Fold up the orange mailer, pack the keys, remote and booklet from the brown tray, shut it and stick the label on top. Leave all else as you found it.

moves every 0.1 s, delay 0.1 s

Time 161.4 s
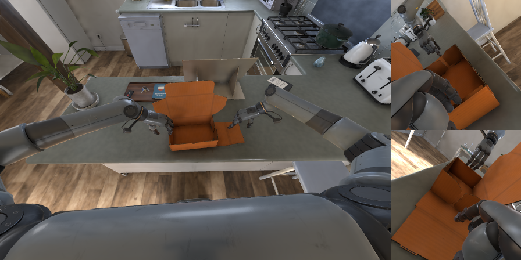C557 R561649353487599501401487497070t517488622i529605624m506544575r487540566e612573278 L459636334503600502401503484040t517482624i526423625m506427624r485425621e381562267 E496557

R500513501t500513501i499489501
R501511501t500511500i499488500 Li499513498m500473503
Ri499489494
Rt500502499i499488489 Lm500472503
R499501503t499501496i499488485 Li499514498
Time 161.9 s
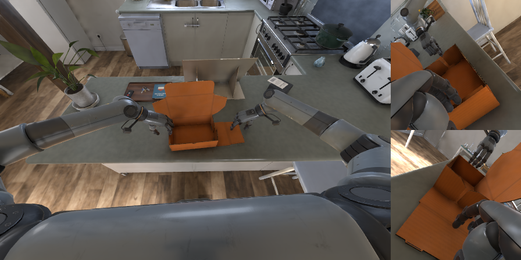C557 R562653352487599501401487497045t517504625i527587622m506544575r487540566e611575278 L459637334503600502401503484041t517482624i526423625m506427624r485425621e381562267 E496557

Rt500505492i500497493 Lm500471503
Rt500511484i500497494
Rt501511490i500499500 Li499515497
Rt500510502i499488495m500500498r500500498
Rt500498501i500499499m500500501r500500501 Lm500470502
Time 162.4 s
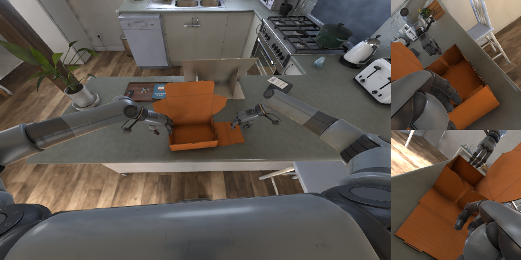C557 R561653353487599501401487497029t518515611i527578610m506544575r487540566e611575278 L459636334503600502401503484041t517482624i526423625m506427624r485425621e381562267 E496557

Rt500502497i500497498m500500501r500500501 Li499516497
Rt500499492i501505501r500500501
Lm500469502
hold
Rt500499499 Li499517497
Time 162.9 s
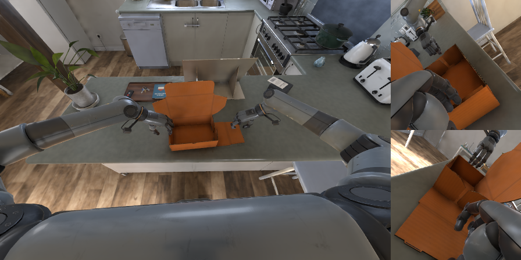C557 R561653353487599501401487497027t517516608i527576609m506544575r487540567e611575278 L459637334503600502401503484041t517482624i526423625m506427624r485425621e381562267 E496557

hold
Li498518496m500468502
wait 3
R499502502 Li498519496m500467502
hold
R500501502
hold
Li498520495m500466501
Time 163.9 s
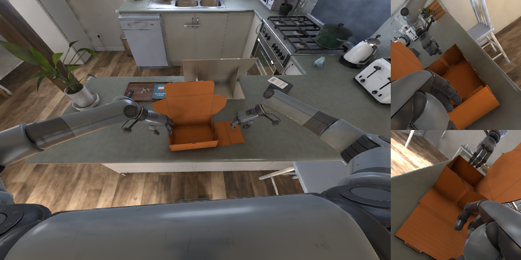C557 R561652352487599501401487497028t517516608i527577609m506544575r487540567e611575278 L459637334503600502401503484040t517482624i526423625m506427624r485425621e381562267 E496557

R500506502e499499503
R501513503
R502517503 Li498521495m500466501
R501516502
R500512502 Li498521495
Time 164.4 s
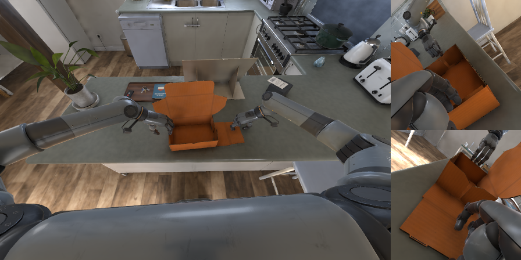C557 R562657352487599501401487497028t517516608i527577609m506544575r487540567e610576279 L459637334503600501401503484041t517482624i526424625m506425623r485425621e381562267 E496557

hold
Lm500468502
Li498522495
Lm500469503
R498503502
R495504502 Lm500470503
R492504501 Li498522495
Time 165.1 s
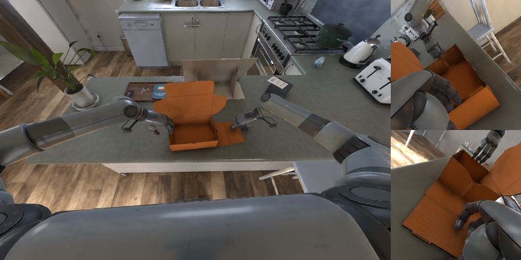C557 R561659352487599501401487498028t517516607i527577609m506544575r487540567e609577279 L459637334503600502401503484041t517482624i526424625m506425623r485425621e381562267 E496557

R491505501t499499501
R493504502 Li498523495m500471503
R495501502
R496499502 Lm500472503
R497498502 Lm500501501
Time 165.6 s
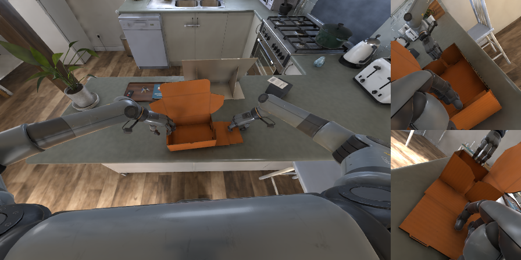C557 R558659352487599501401487497029t517515608i527577609m506544575r487540567e608577279 L460637334503600501401503484045t517482624i525438622m506402627r485425621e381562267 E496557

R497496501t500501499 Li500503500m500522500
R496494500 Li500495503m500524499
R496493501 L493510499i501490504m500516498
R495493501 Li501486505m500507498
R496491501i500501500 Li501483505
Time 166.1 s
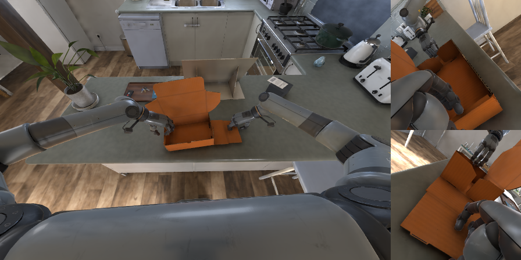C557 R557656352487599501401487498028t517516607i527577609m506544575r487540567e610576278 L459638334501600500401501485032t517482624i524444620m506423626r485425621e381563267 E496557

R496488501 Li502481505
R494486501 Li502480505
R490485501 Li502482504
R487486500e503491502 Li502481504
R485486500 L499513499i502481503
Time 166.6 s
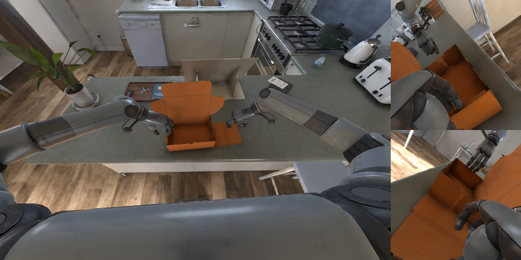C557 R554648351487599501401487497028t517516607i527577609m506544575r487540567e612573278 L459637334502600501401502485037t517482624i525433623m506425625r485425621e381562267 E496557

R483488500 Li502480503
R481491500
R479492499 Li500505500
R478494497 Li499511499
R483497496 L499499498
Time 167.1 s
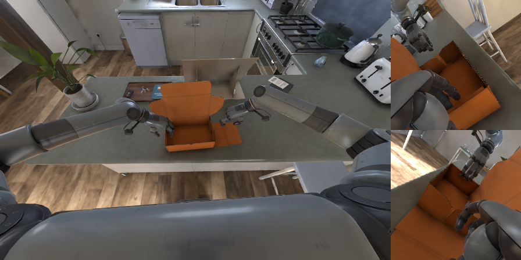C557 R543642350487599500401487497028t517516607i527577609m506544575r487540567e612570278 L459640333500600500401500485045t517482624i527417626m506425625r485425621e382563266 E496557

R491500498 Li500505499
hold
hold
R501500500
Rt501505500i500495500
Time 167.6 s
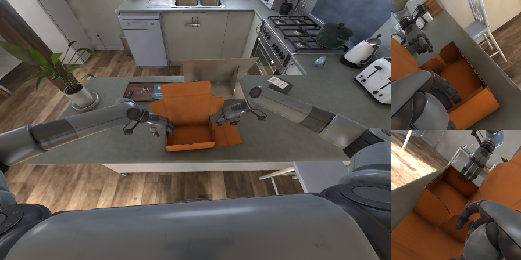C557 R540642349487599500401487497028t517516607i527577609m506544575r487540567e611571279 L458640333500600500401500485041t517482624i526425625m506425625r485425621e382563266 E496557

hold
R501501500i499495500
R502503501t500503500i500495500
R502505500i500495500
R501505500t500502500i500495500
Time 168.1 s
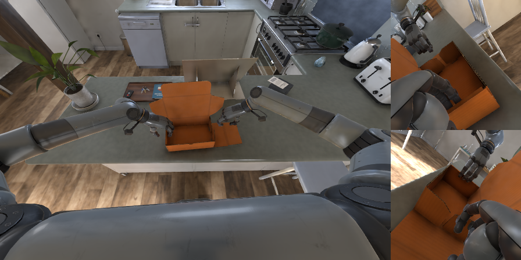C557 R541643349487599500401487497019t518521608i526571609m506544575r487540567e611571279 L459640333500600500401500485041t517482624i526425625m506425625r485425621e382563266 E496557

R501504500t500502500i500495500
R501504500t500503500i500495500
R502504500t500503500i500495500
R502502500t500503500i500495500
R503500500t500503500i500495500
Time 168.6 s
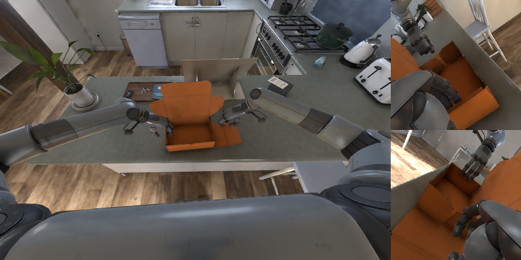C557 R542645349487599500401487497011t518525608i525563609m506544575r487540567e611572279 L459640333500600500401500485041t517482624i526425625m506425625r485425621e382563266 E496557

R504500500t500504500i500495500
R504500500t500504500i500495500
R503500500t500504500i500495500
R503500501t500504500i500495500
R504500501t500504500i500495500
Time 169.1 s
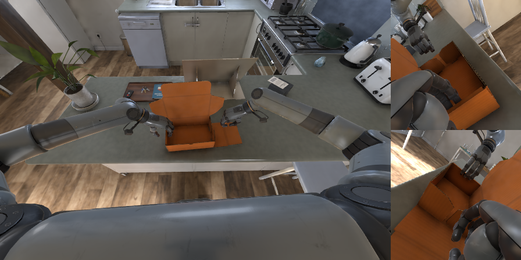C557 R543645350487599500401487497002t518531608i525555609m506544575r487540567e611572279 L459640333500600500401500485041t517482624i526425625m506425625r485425621e382563266 E496557

R504500500t500504500i500496500
R503500500t500504500
R502500500t500505500
R501500500t500505500
Rt500505500
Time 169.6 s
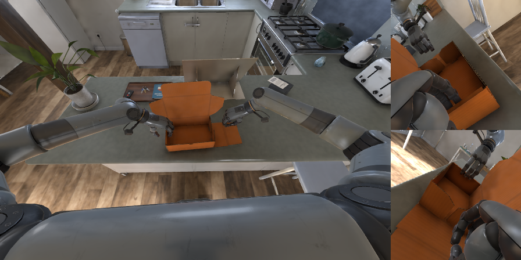C557 R545645350487599501401487497000t518537608i524551609m506544575r487540567e612572278 L459640333500600500401500485041t517482624i526425625m506425625r485425621e382563266 E496557

Rt500505500
Rt500502498i500497498m500500499
Rt500502498m500500497r500500498
Rr500500497
R500499498m500500497r500500497
R500498497m500500497r500500497
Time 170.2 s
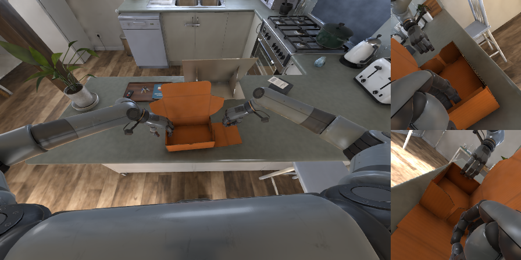C557 R545645350487599500401487497000t517539607i524550609m506544573r487540565e612572278 L459640333500600500401500485041t517482624i526425625m506425625r485425621e382563266 E496557

Rm500500497r500501498
Rr500501498
hold
hold
R514501501t500500499i500500499 L503504503t500495500i499505500m500505500r500505500
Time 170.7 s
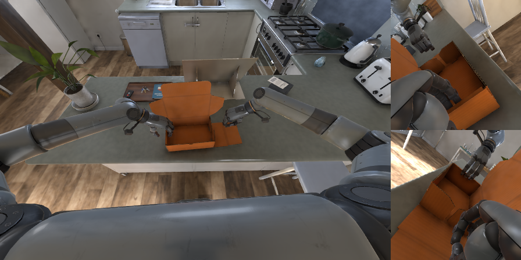C557 R545644349487599501401487497000t517539607i524550609m506544569r487541561e612572278 L459640333500600500401500485041t517482624i526425625m506425625r485425621e382563266 E496557

R528503502t500492502i501510501m500500502r500499502 L506507507500499500500
R529508502t500481501i502521501m500500505r500499504e504497495 L508508508500498500500t500495500i499506500m500505500r500505500
R522514501t500479501i502525500m500500505r500499505e501499498 L508507508500498500500t500495500i499506500m500505500r500505500
R515516501t500484499 L504505505t500495500i499506500m500505500r500505500
R509516501t500492499 Lt500495500i499506500m500505500r500505500
